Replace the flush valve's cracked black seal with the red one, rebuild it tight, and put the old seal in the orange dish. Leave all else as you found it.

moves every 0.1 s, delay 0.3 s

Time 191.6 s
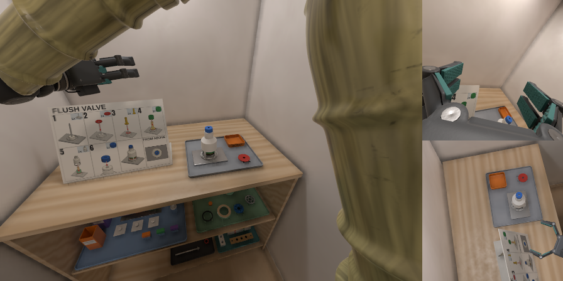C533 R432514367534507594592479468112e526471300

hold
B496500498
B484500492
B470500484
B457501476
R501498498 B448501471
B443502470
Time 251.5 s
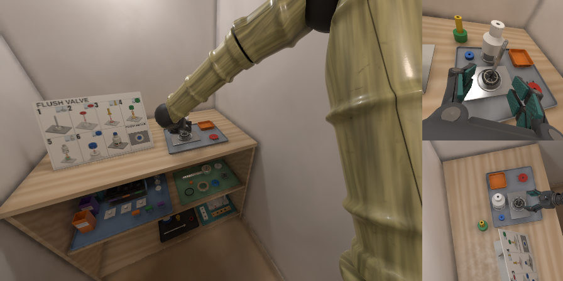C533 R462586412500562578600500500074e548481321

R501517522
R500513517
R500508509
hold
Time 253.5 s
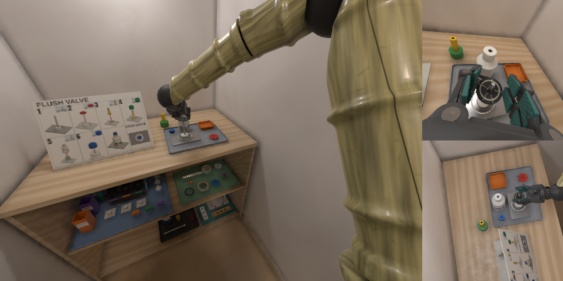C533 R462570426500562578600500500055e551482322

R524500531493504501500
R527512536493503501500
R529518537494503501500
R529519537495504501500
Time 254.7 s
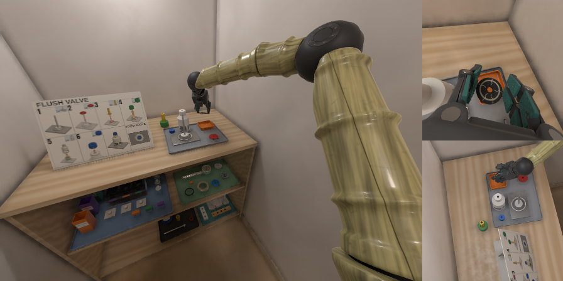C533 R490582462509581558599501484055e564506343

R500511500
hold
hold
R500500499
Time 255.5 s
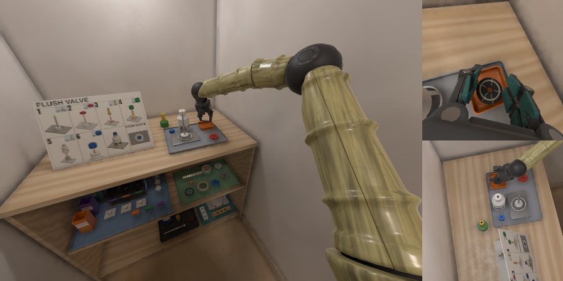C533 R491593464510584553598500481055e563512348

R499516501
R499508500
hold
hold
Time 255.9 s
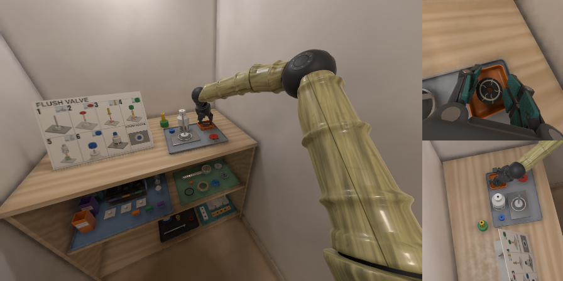C533 R491601465510584553598500481055e563515350

R500500499500500500510
R500500499500500500504
hold
hold
R500498500
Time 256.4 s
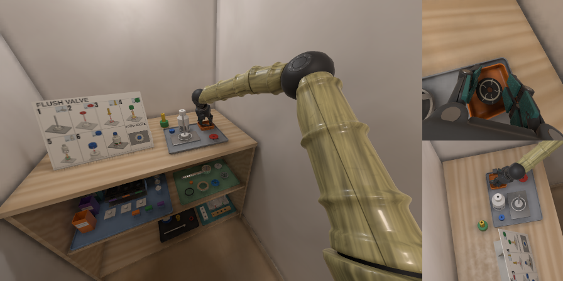C533 R491601465510584553598500481062e563515350

R500488500e498493497
R500478497
R503476484503499499500
R508484469506498499500
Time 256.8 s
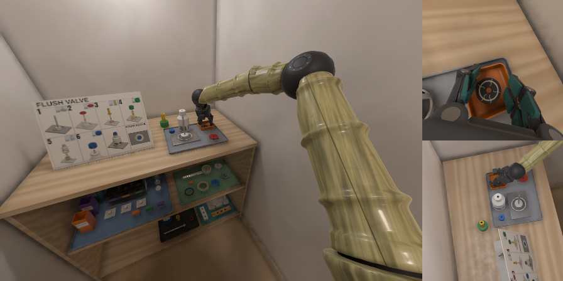C533 R492601465510584553598500481059e562514349

R512490458508498499500
R513495453509498499500
R513498452509497499500
R513498451508497498500
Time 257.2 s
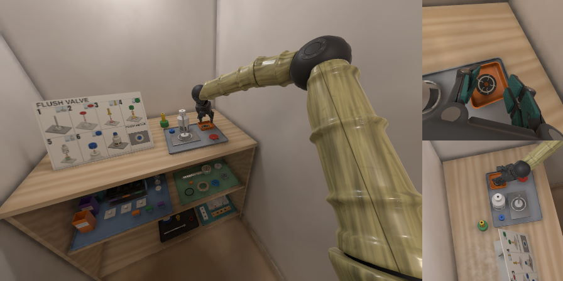C533 R494593457510580559598500483059e568502340

R513499453508498498500
R513502458509498498500
R511506473508498498500
R508508488506498499500
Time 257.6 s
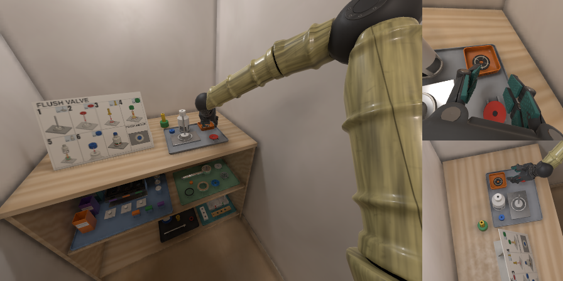C533 R500591436509571570599501487059e574487327

R503507498
hold
hold
hold
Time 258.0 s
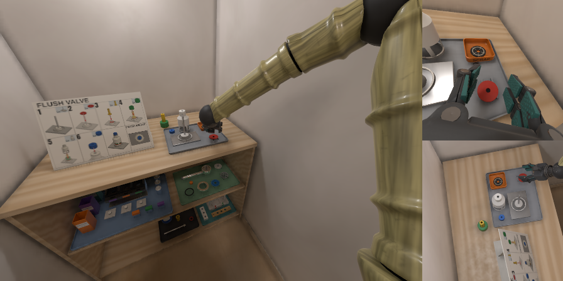C533 R504594426507563578600500490059e576485324

R499510500500500500512
R499520501
R500522505e492510512
R500516509e493509510
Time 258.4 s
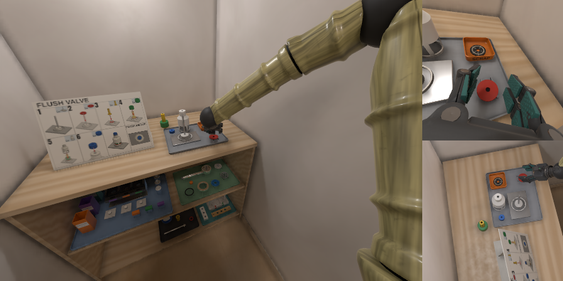C533 R504594426508563578600500490059e576486325

R500508506
hold
hold
hold
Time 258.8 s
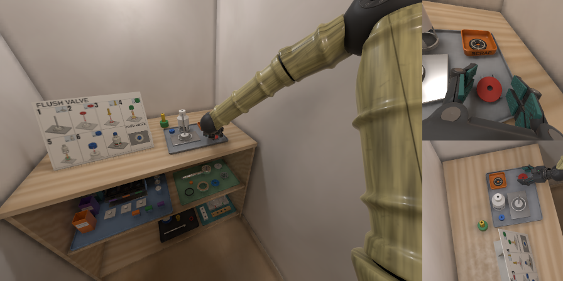C533 R504602429508563578600500490071e574489329

R499500500500500500479
hold
hold
hold
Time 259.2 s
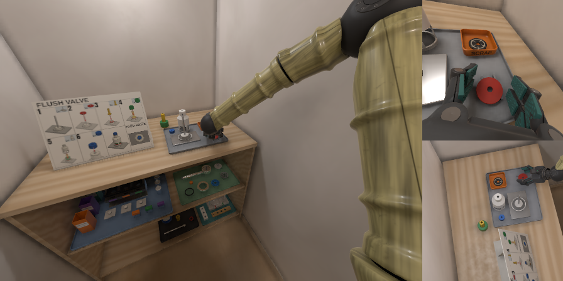C533 R504603429508563578600500490071e574489329

R499499500
R499490500500500500492
R498479500
R495468499500499500500
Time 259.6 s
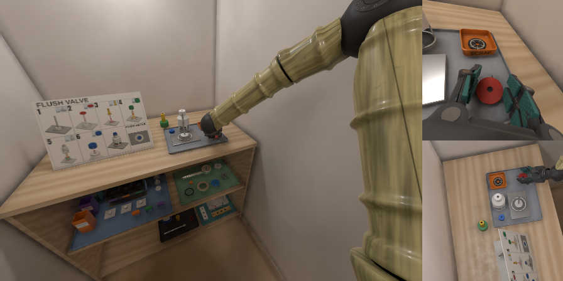C533 R504602429508563578599500490055e574489329

R492461499500498500500
R488459500500497500500
R483459500500497500500
R479459500501497500500
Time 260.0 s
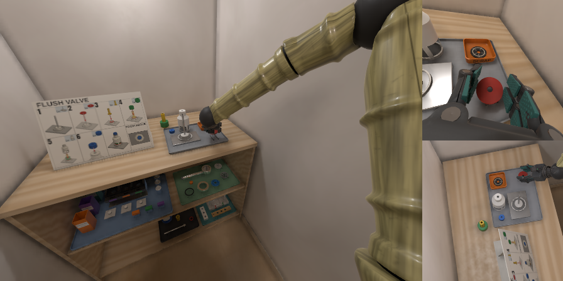C533 R503592429507563578600500491055e575486325

R476461499501497500500
R476464500500497500500
R477468500500498500500
R481475500500498500500
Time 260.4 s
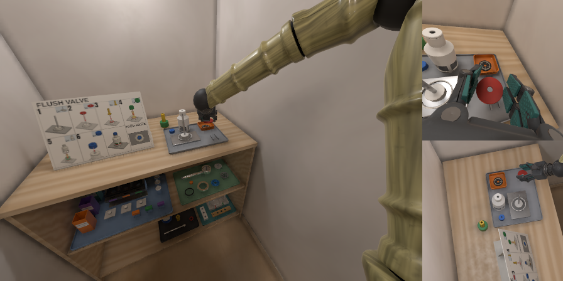C533 R494573429503562578600500496055e573478316

R487483499
R494491500
hold
hold
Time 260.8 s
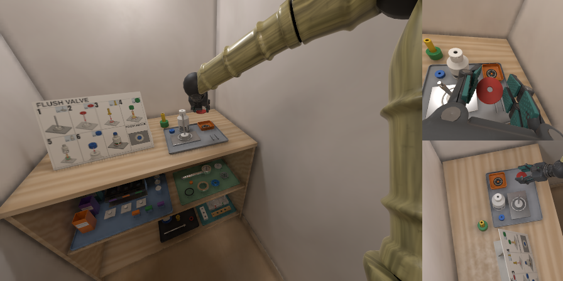C533 R486562428501563578600500499055e571476314

hold
R489500499
R476501498
R467501497e472500503
R465501497e470500503
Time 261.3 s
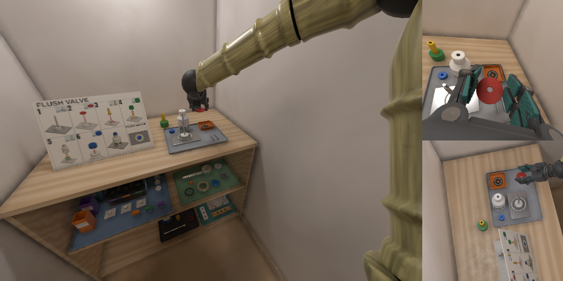C533 R485561428501562578600500499055e569476315

R465500496
R466502497
R474505498
R484507498
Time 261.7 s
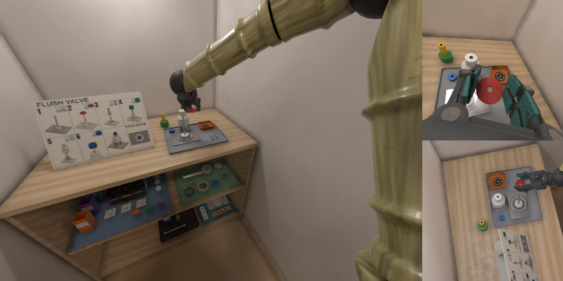C533 R471562427501562578600500498055e557477316

R494508499
R499510500
R500513500
R500516500
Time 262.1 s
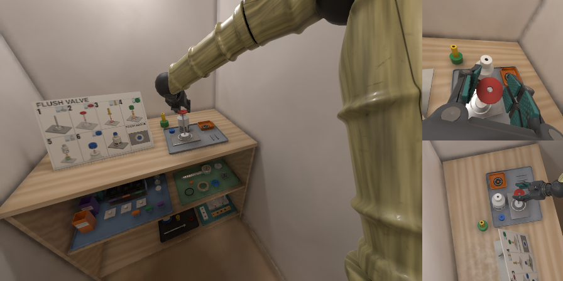C533 R462564426501562578600500499055e551478318

R500522499
R500529500
R500537500
R499542500
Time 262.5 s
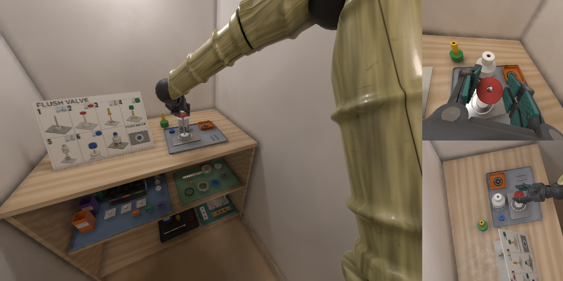C533 R462570426501562578600500499055e549480320

R500540499e487512512
R500535499e488511510
R500526500
R500518500
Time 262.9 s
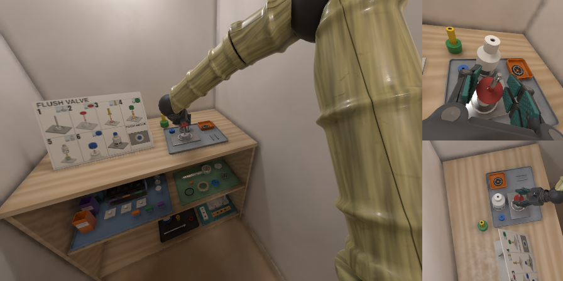C533 R462586426501562578600500499055e544485325

R500509499
hold
hold
R500500500500500500513
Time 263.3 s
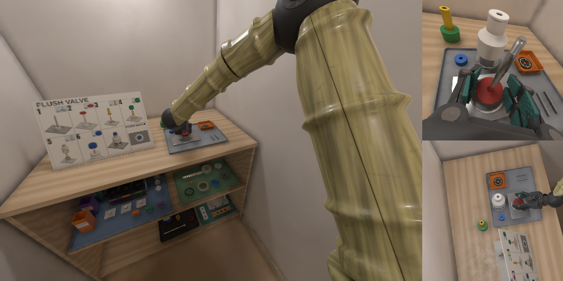C533 R462597426501562578600500499055e542488328

R500500500
hold
hold
R500497499
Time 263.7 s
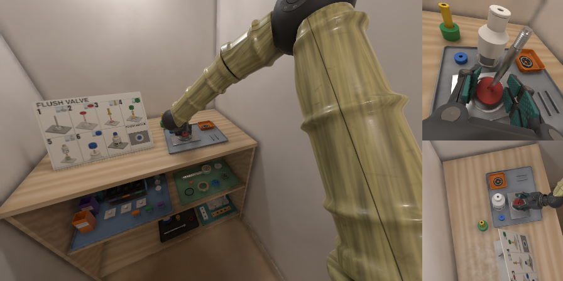C533 R462597426501562578600500499066e542488328

R500487498500499500500
R500475495500497500500
R500462492499496500500
R499454490499495500500
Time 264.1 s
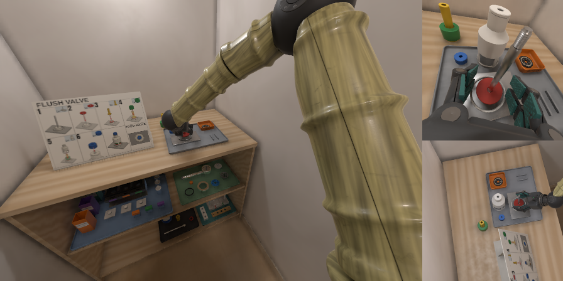C533 R462596426501562578600500499068e543487327

R499449490499495500500
R498449491499495500500
R491451499499494500500
R482458508499493500500
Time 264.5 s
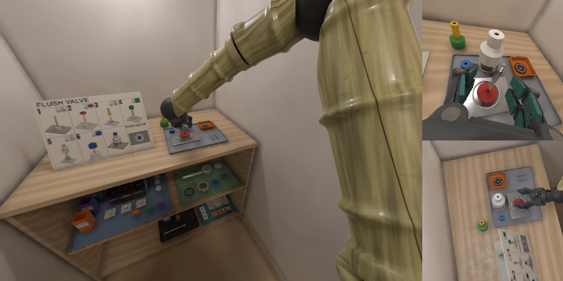C533 R462579423496563578600500505068e551480320

R472473521499493500500
R464488531499494500500
R461498536499494500500
R461501536500494500500
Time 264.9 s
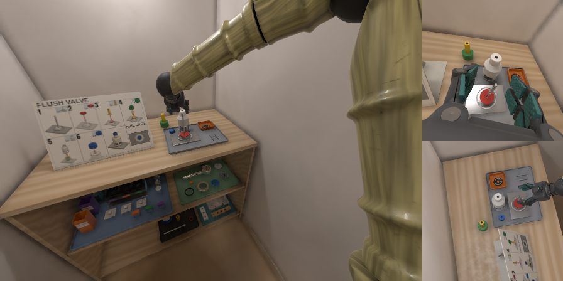C533 R458561423490564576599500513068e556478317

R462502536501494500500
R463507536500494500500e470531525
R466517535500494500500e472534525
R471527532500494501500
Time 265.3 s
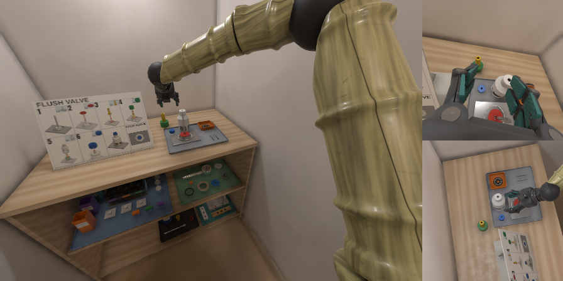C533 R440558438483566573597500523068e544491331

R480537527500494501500
R487541522501494500500
R492534515501496500500
R496525510500498500500
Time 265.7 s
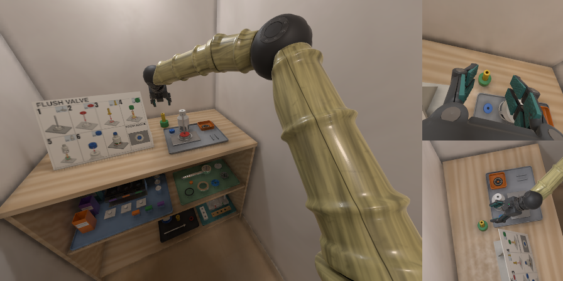C533 R427566453477567570595500531068e534507342

R498514505
R499505501501499501500
hold
R501499499500500500500
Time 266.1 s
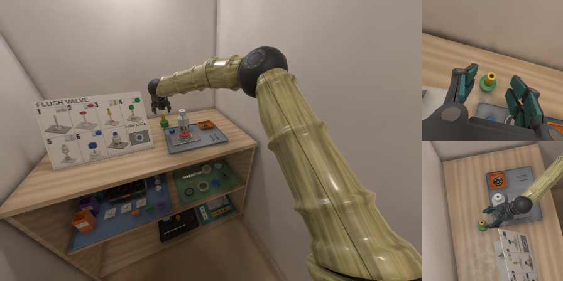C533 R424578458474567569593500536068e532514347

hold
hold
R497506506500500500482
R494512513
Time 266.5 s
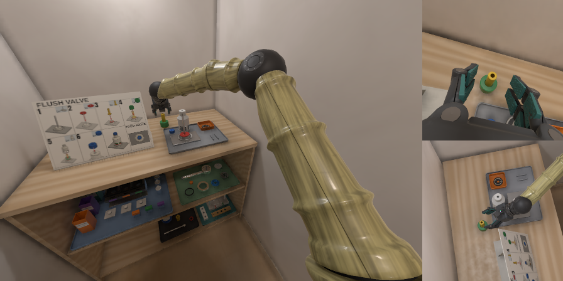C533 R424580459473567569593500537068e532514347

R492519519
R492519520
R494516517
R495512512
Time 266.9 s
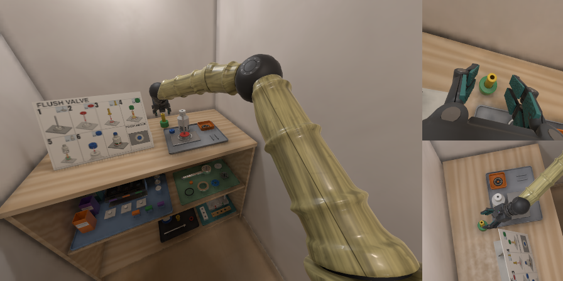C533 R422582462473567569593500537056e531518349

R497506506
hold
hold
hold
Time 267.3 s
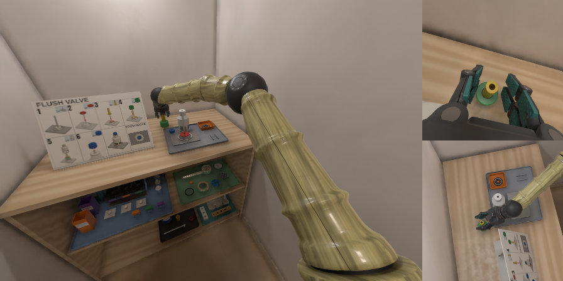C533 R419590469473567569593500537050e525528352

R500500500500500500467
hold
hold
hold
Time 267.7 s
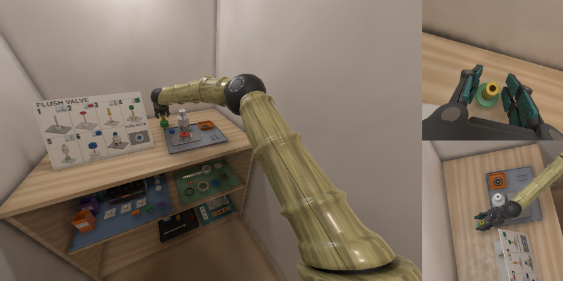C533 R419590469473567569593500537050e525528352

hold
hold
R500497500
R500487500500500500492
R500474500500501500500
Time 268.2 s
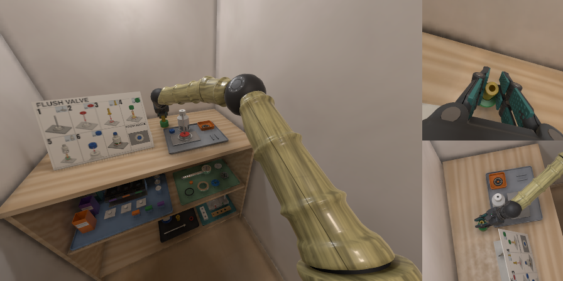C533 R419590469473567569593500537023e525528352

R500460499500503500500
R500452499500504500500
R500447500501504500500
R501447500501505500500e489484488
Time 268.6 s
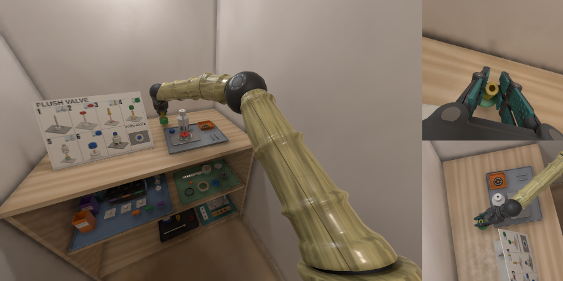C533 R419582469473567569593500536023e525527352

R503448498500505500500e489483487
R505448494500505500500
R515454487500506500500
R526462480500507500500
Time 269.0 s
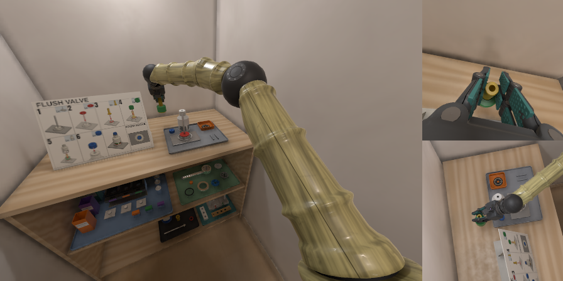C533 R420557469479567571596500529023e521518346

R535476473500506500500
R538489469500505500500
R540500467499505500500
R541504466498505499500
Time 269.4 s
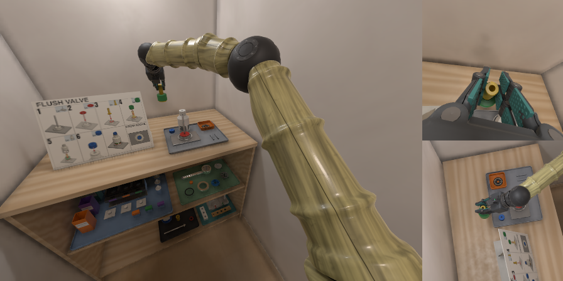C533 R430541461485566573598500520023e530504340

R541504466498505499500
R541504466499505500500
R541505466499505500500
R541505466499504499500e532476474
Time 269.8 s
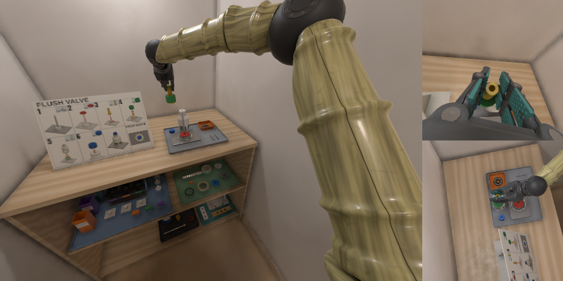C533 R447541447490566574599500513023e547489330

R540505466499504499500
R540505466499505500500
R540505468498505500500
R538505470498505500500
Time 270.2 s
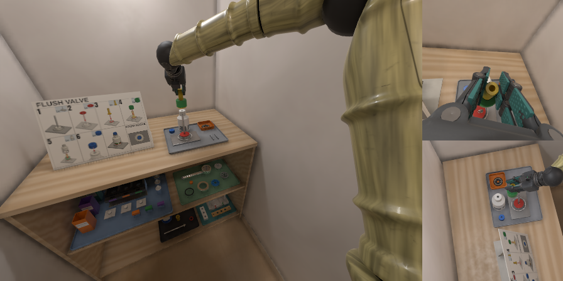C533 R465543432495566575600500507023e562479318

R529504475499504500500
R520503482
R510503492499501499500
hold
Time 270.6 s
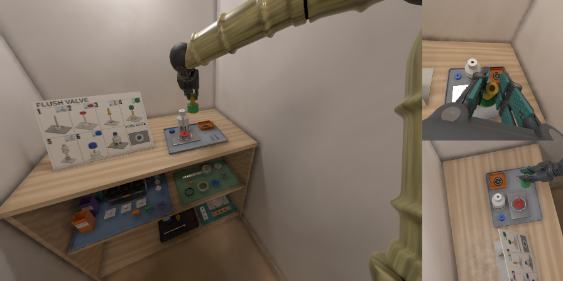C533 R480545420499566575600501500023e574473308

R499500500
hold
hold
hold
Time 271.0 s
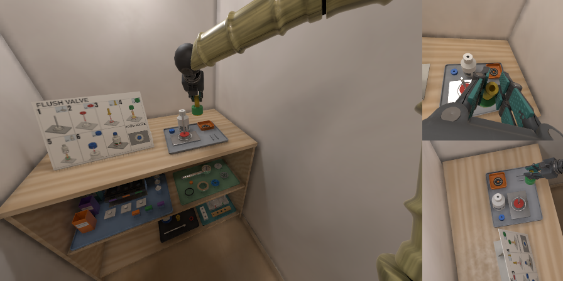C533 R483545418500567574600500499023e576472307

R489500505
R478500510
R470501514
R468501516
R467500516
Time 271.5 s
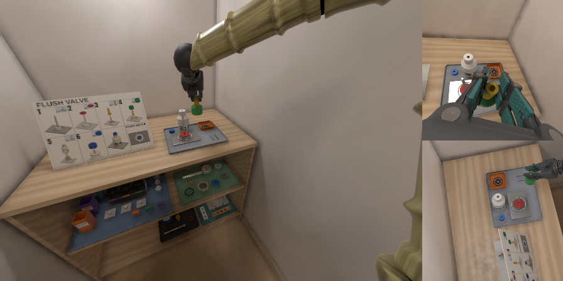C533 R480545419500567574600500499023e572473309

R468501514
R478504510501500500500
R489508505
R497509502
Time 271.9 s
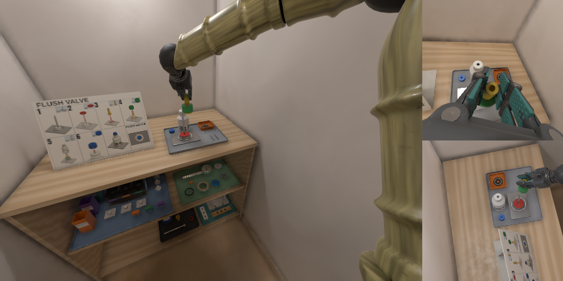C533 R466546426501567574600500499023e559477316

R499509500
hold
R500502499
hold
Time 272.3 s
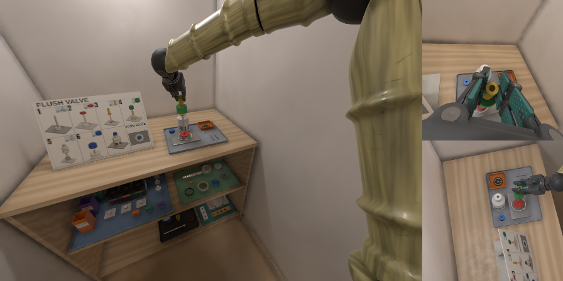C533 R462549428501567575600500499023e556478318

hold
R500506500
R500515500
R500524500e493503503
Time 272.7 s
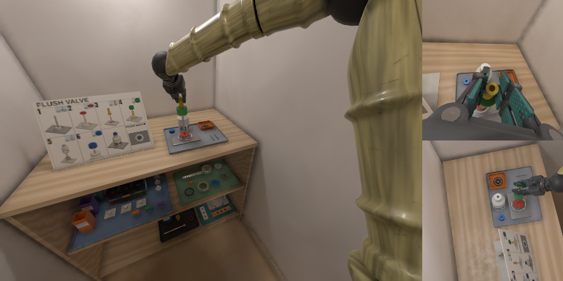C533 R462550428501567575600500499023e556478318

R499531500e492504505
R499537499e491506508
R500540500e491508509
R500537500e491508509
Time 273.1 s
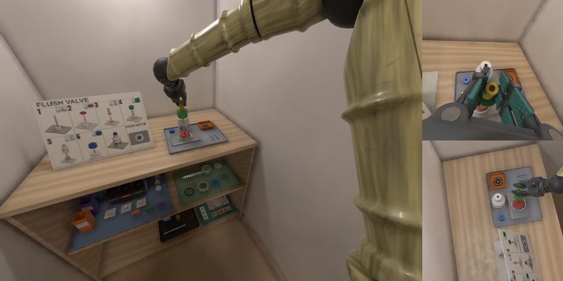C533 R462558428501567575600500499023e554479319

R500531499e492508508
R500524499e494506506
R500516499e496504504
R500507500e499502503
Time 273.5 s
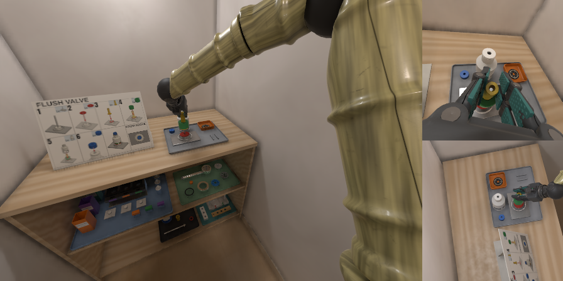C533 R462574428501567575600500499023e550483323

Re500501501
hold
hold
R500500499500500500540
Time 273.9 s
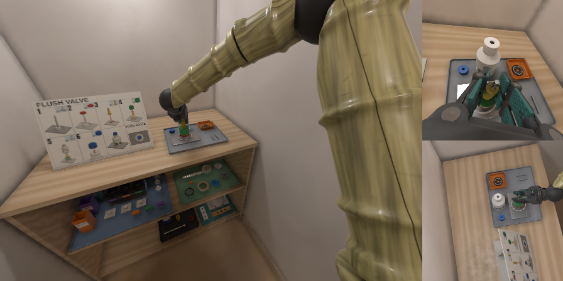C533 R462580428501567575600500499023e548484325

hold
hold
R500499500
hold
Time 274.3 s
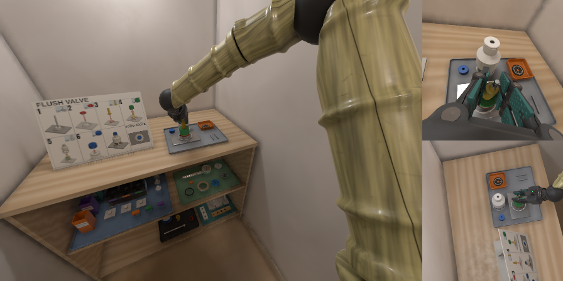C533 R462580428501567575600500499039e549484324

hold
R500499499
R500490497500502500500
R500479493500505500500
R499467489500508500500
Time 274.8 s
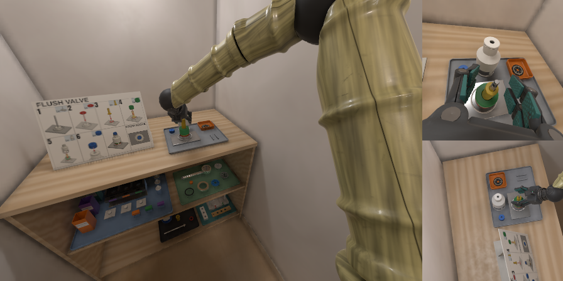C533 R462580428501567575600500499063e549484324

R497460490500510500500
R490461499500513500500
R482468511500515500500
R475485524500514500500
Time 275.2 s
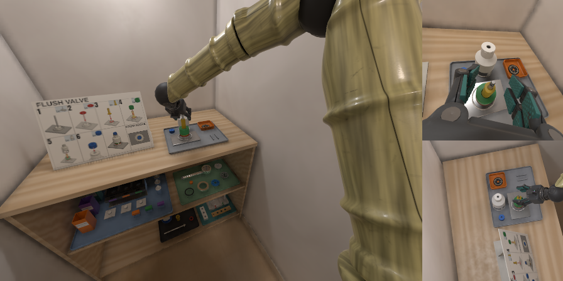C533 R462569424507567574600500490063e547479319

R475500533500512499500
R484513537500512499500
R493520535501511500500
R501520526501508500500
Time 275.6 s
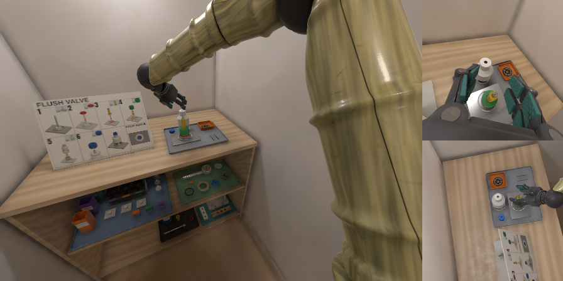C533 R454559431521567571596500471063e532485323

R504515516501505500500
R503507508501503500500
hold
hold
